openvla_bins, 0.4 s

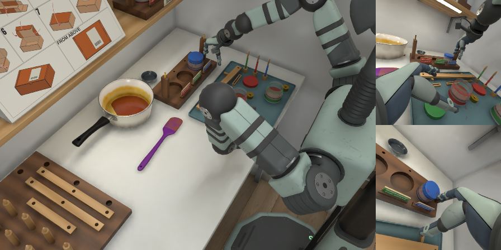R 97 -270 1377, 2 65 76, -57 -62 54, 75, tips 12 -5 104, 20 82 106, 5 83 105, -8 34 56. L 155 -70 1231, 46 -32 83, 85 42 -31, 81, tips 13 7 104, 20 -86 105, 5 -86 105, -9 -34 55. Base. Camera 971, 3 -65 -76

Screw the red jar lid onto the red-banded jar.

190 165 102 124 139 136 237 128 128 128 128 128 128 128 128 128 128 128 128 128 128 128 128 128 128 255 128 128 128 128 128 128 128 128 128 128 128 128 128 128 128
